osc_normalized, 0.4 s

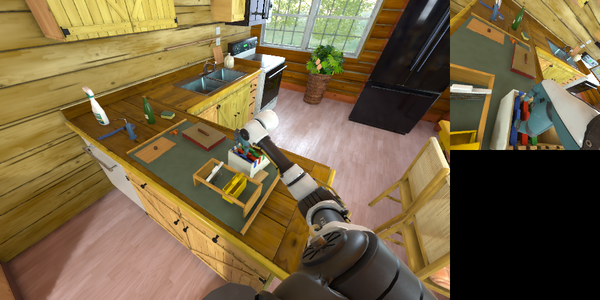R 512 -476 999, 0 1 -100, 99 -13 0, 29, tips 15 17 124, 15 77 125, 6 44 74, -10 40 66, -21 39 59. Base. Head -36 40. Camera 64 -56 1518, 61 -45 -65, -59 -81 0

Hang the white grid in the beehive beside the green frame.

[0.008, 0.221, 0.008, -0.004, 0.000, -0.427, 0.40, 0.000, 0.000, 0.000, 0.000, 0.000, 0.000, 0.000, 0.000, 0.000, 0.000, 0.000, 0.000, 0.000, 0.000, 0.000, 0.000, 0.000, 0.000, 0.000, 0.000]
